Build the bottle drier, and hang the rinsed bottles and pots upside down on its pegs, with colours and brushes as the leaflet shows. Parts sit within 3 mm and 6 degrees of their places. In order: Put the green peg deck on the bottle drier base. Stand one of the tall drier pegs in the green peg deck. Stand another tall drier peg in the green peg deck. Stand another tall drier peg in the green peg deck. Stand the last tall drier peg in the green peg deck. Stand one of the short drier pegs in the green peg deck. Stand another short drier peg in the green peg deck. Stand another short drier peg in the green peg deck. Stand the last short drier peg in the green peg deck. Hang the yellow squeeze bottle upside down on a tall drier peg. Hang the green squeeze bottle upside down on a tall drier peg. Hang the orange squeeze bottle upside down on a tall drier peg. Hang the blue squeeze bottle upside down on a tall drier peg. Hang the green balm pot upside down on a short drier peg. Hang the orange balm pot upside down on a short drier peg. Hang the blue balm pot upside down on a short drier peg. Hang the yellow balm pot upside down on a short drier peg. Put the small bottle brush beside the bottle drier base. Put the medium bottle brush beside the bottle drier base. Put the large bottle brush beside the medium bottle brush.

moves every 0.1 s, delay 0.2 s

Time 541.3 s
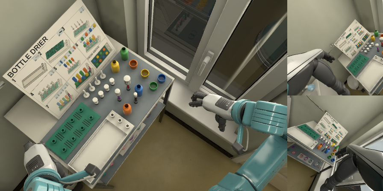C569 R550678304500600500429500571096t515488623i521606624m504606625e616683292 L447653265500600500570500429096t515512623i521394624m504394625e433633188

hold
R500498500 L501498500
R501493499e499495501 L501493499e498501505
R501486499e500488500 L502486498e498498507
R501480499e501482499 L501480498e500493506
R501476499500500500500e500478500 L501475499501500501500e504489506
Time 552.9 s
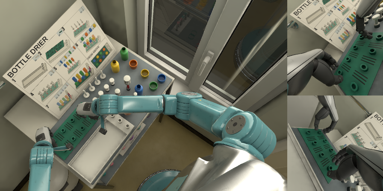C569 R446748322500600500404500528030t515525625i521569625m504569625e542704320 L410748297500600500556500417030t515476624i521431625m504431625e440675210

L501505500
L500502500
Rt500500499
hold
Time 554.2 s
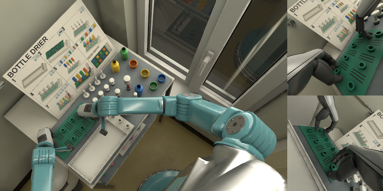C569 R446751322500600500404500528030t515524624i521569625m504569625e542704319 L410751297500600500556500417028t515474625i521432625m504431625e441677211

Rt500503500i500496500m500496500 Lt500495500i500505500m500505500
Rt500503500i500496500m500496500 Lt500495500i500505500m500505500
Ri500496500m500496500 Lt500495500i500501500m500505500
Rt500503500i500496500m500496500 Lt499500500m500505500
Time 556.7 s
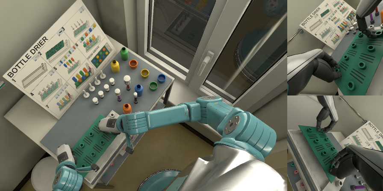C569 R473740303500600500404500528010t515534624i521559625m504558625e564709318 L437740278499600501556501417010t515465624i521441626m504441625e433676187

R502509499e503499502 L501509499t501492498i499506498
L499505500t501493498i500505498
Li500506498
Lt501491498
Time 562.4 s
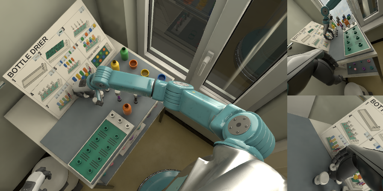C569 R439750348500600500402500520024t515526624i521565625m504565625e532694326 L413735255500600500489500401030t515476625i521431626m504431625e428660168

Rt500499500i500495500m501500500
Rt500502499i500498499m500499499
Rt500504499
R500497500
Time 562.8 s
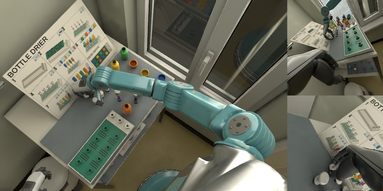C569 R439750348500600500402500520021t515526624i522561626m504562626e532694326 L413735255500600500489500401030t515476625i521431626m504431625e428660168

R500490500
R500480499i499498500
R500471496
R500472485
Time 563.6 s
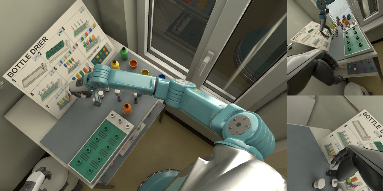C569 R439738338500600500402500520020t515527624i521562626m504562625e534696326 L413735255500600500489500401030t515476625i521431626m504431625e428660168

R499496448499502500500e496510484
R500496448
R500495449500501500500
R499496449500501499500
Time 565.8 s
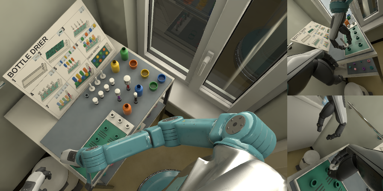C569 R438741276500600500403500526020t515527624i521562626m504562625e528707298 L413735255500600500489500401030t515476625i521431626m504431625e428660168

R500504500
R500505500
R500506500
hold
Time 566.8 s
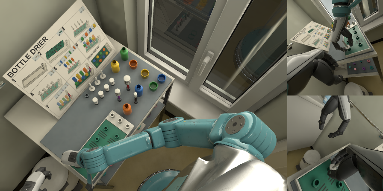C569 R438744276500600500403500526020t515527624i521562626m504562625e528708297 L413735255500600500489500401030t515476625i521431626m504431625e428660168

R500505500498500501500
R500504501
R500503501499500500500
Rt499503500i500497499m500499500
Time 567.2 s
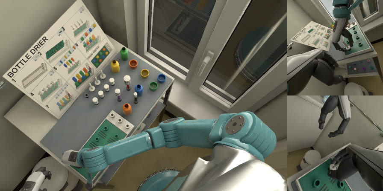C569 R438746276499600498403500526020t515527624i521562626m504562625e529708297 L413735255500600500489500401030t515476625i521431626m504431625e428660168

hold
hold
hold
Rt500502500i500499500
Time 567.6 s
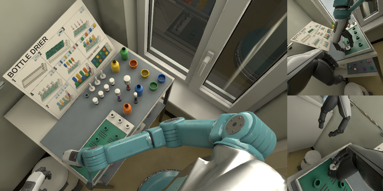C569 R438746276499600497403500526020t514527624i521562625m504562625e529708297 L413735255500600500489500401030t515476625i521431626m504431625e428660168

R500500500500501500500t501500500i499500500m500500499
Rt500499500i500501500m500501500
Rt500498500i500502500m500502500
Rt500498500i500503500m500503501
R500499500t500497500i500503500m500504500
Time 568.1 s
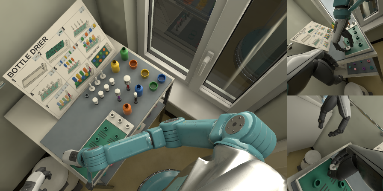C569 R438746276499600497404500527022t515525625i521563626m504563625e529708297 L413735255500600500489500401030t515476625i521431626m504431625e428660168

R500491500t500495500i500508500m500508500
R500482502500499500500t500497500e496496508
R501478514500498500500 Le499496501
R502480529
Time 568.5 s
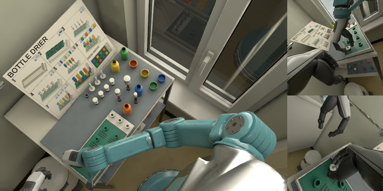C569 R438744276499600497404500527032t515522625i521569626m504569625e528708298 L413735255500600500489500401030t515476625i521431626m504431625e428660168

R503487542500499500500
R504494549501499500500
R504498553501499500500t501500500
R504498554
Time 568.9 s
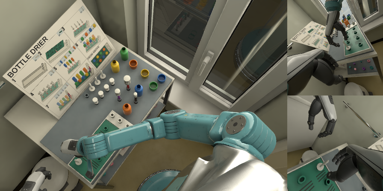C569 R439737289499600498403500525036t514521625i521572626m504572625e531705309 L413735255500600500489500401030t515476625i521431626m504431625e427659169

R505498554500499500500
R505497554501498500500
R504498554
R504498554
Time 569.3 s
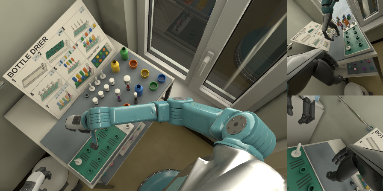C569 R441736312499600498403500523036t515521624i521572626m504572625e536702320 L413735255500600500489500401030t515476625i521431626m504431625e427659169

R504498553500499500500
R505498553
R504497554501499500500
R504500552501499500500
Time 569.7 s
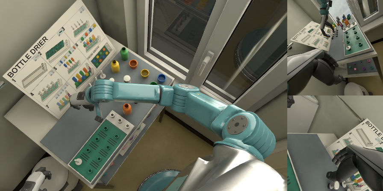C569 R442735331499600499402500522036t515521625i521572626m504572625e538698326 L413735255500600500489500401030t515476625i521431626m504431625e427659169

R503510541501499500500
R502523528
R501531514501499500500
R501531505
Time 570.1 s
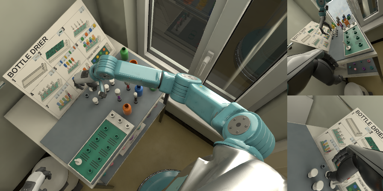C569 R444736352500600500402500520036t515521625i521572626m504572625e538692332 L413735255500600500489500401030t515476625i521431626m504431625e427659169

R501525500
R500517500
R500509499
R500503499
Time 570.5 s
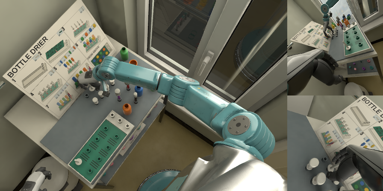C569 R444749356500600500402500519036t515521625i521572626m504572625e536694330 L413735255500600500489500401030t515476625i521431626m504431625e427659169

hold
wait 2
Rt500506500i500494500m501495500
hold
Ri500494500m500495500
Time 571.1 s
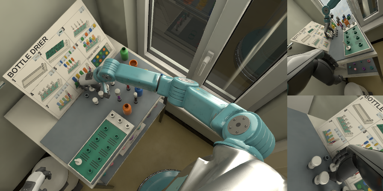C569 R444750356500600500402500519036t515521625i521572626m504572625e536694329 L413735255500600500489500401030t515476625i521431626m504431625e427659169

Rt500505500i500494500m500495500
Rt500504500i500494500m500495500
Rt500502500i500494500m500495500
Rt500499500i500499500m500495500
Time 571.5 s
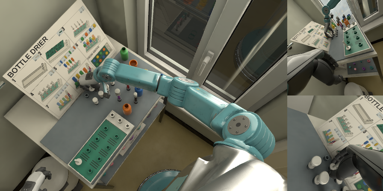C569 R444750356500600500402500519022t515527625i521564626m504564625e536694329 L413735255500600500489500401030t515476625i521431626m504431625e427659169

Rt500503499i500496499m500499500
Rt500507498i500495498
hold
R500496500m500499499
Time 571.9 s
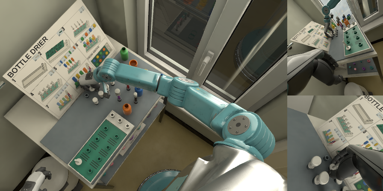C569 R444750356500600500402500519021t515526625i521562626m504562626e536694329 L413735255500600500489500401030t515476625i521431626m504431625e427659169

R500490500t501506499
R500479500
R500467500
R500464493500501500500
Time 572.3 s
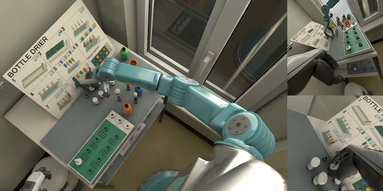C569 R444748356500600500402500519020t515527624i521562626m504563625e536694330 L413735255500600500489500401030t515476625i521431626m504431625e427659169

R500472479e506498505
R501484464499501500500
R501493454499501500500
R501499449500501499500
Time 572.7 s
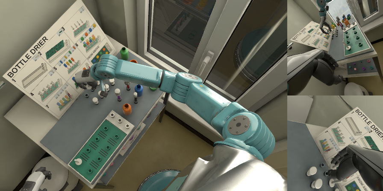C569 R445734348499600500402499521020t515527625i521562626m504563625e539693332 L413735255500600500489500401030t515476625i521431626m504431625e427659169

R501500448500501499500
R501499448500501500500
R501499448500501500500
R502500447500501500500
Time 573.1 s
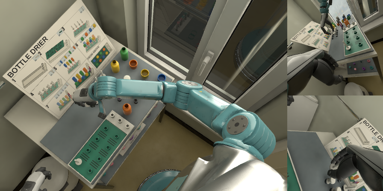C569 R445734329500600500402500522020t515527625i521562626m504563625e540697328 L413735255500600500489500401030t515476625i521431626m504431625e427659169

R501500448500502500500
R501499448
R501499448
R502504453499501500500
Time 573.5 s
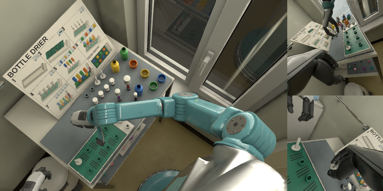C569 R445733307499600501403499524020t515527625i521562626m504563625e538703319 L413735255500600500489500401030t515476625i521431626m504431625e427659169

R501512462
R501518474500501500500
R500519488
R500515497
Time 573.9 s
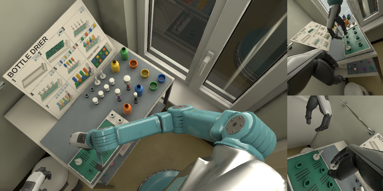C569 R446736289499600500403499526020t515527625i521562626m504563625e536707309 L413735255500600500489500401030t515476625i521431626m504431625e427659169

hold
hold
hold
hold
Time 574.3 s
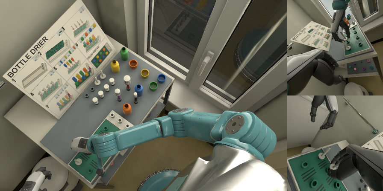C569 R446741287499600500403499526020t515527625i521562626m504563625e536709307 L413735255500600500489500401030t515476625i521431626m504431625e427659169

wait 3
R500502500
R500504500
R501505500
R500505500
R500505500
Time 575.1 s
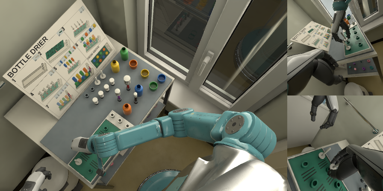C569 R446742287499600500403499526020t515527625i521562626m504563625e537709306 L413735255500600500489500401030t515476625i521431626m504431625e427659169

R500505500
R500504500
hold
R500500500
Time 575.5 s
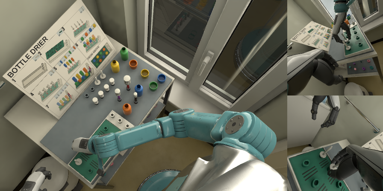C569 R446744287499600500403499526020t515527625i521562626m504563625e537709306 L413735255500600500489500401030t515476625i521431626m504431625e427659169

hold
hold
R500502500
R500505500
R500505500
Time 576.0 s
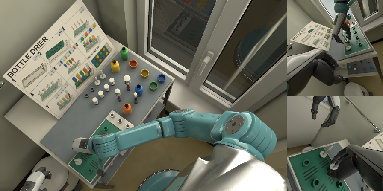C569 R446744287499600500403499526020t515527625i521562626m504563625e537709306 L413735255500600500489500401030t515476625i521431626m504431625e427659169

R500504500
hold
R500501500500500499500
hold
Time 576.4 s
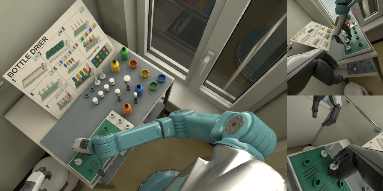C569 R446746287499600500403499526020t515527625i521562626m504563625e538710306 L413735255500600500489500401030t515476625i521431626m504431625e427659169

hold
R500500500500501500500t501505499i500497499
Rt500502500i500499500
R500500500500501500500t500499500i500501500m500501500
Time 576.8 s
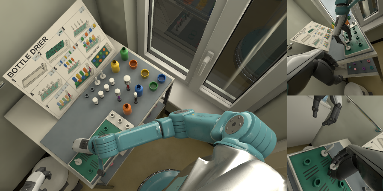C569 R446746287500600500403500526020t515527625i521562626m504563625e537710306 L413735255500600500489500401030t515476625i521431626m504431625e427659169

Rt500499500i500501500m500502500
Rt500498500i500502500m500503500
R500499500t500497500i500502500m500503500
R500492500500499500500t500495500i500507500m500506500e498497505
R500483502i500508500m500507500e496495508
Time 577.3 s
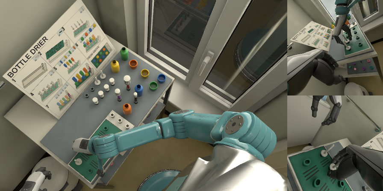C569 R446746287500600500404500527024t515525625i521564626m504565625e537710305 L413735255500600500489500401030t515476625i521431626m504431625e427659169

R500478513500499500500
R501480526500499500500
R502486540500498500500
R503494548
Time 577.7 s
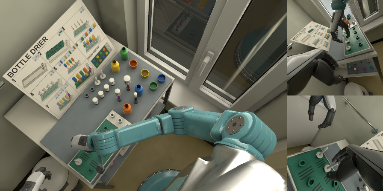C569 R446739292500600501403500526036t515521625i521572626m504572625e537707311 L413735255500600500489500401030t515476625i521431626m504431625e427659169

R503497552500499500500
R502497552500499500500
R502498552500499500500
R502497552500499500500
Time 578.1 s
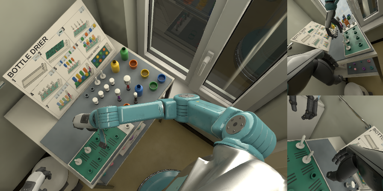C569 R447737310500600500403500524036t515521625i521572626m504572625e540704319 L413735255500600500489500401030t515476625i521431626m504431625e427659169

R503498553500499500500
R503497553
R503498552500499500500
R503497552
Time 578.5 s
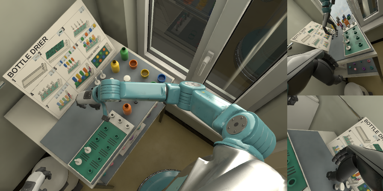C569 R448736333500600500403500522036t515521625i521572626m504572625e543699328 L413735255500600500489500401030t515476625i521431626m504431625e427659169

R503498552500499500500
R502500549500499501500
R502511538500499501500
R501524525500499500500
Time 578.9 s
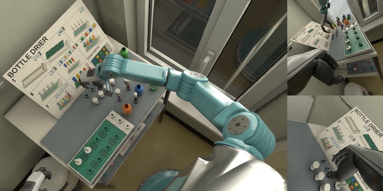C569 R450735357500600500402500521036t515521625i521572626m504572625e543691335 L413735255500600500489500401030t515476625i521431626m504431625e427659169

R500532511501499500500
R500531503
R501524500
R501516500500500500500
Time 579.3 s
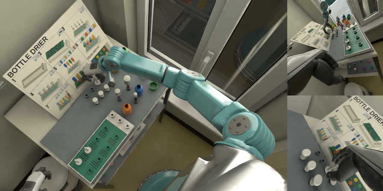C569 R450745364500600500402500519036t515521625i521572626m504572625e540691335 L413735255500600500489500401030t515476625i521431626m504431625e427659169

R500508500
hold
hold
hold
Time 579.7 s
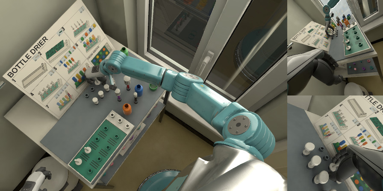C569 R450750364500600500402500519036t515521625i521572626m504572625e539692333 L413735255500600500489500401030t515476625i521431626m504431625e427659169

hold
Rt500507500i500493500m500495500
hold
Rt500507500i500493500m500495500
Rt500506500i500493500m500495500
Rt500501500i500493500m500495500
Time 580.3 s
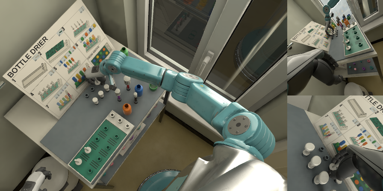C569 R450750364500600500402500519025t515527625i521566626m504568625e539692333 L413735255500600500489500401030t515476625i521431626m504431625e427659169

Ri500498499m500495500
Rm500495500
Rm500495500
Rt500504499i500497500m500500499
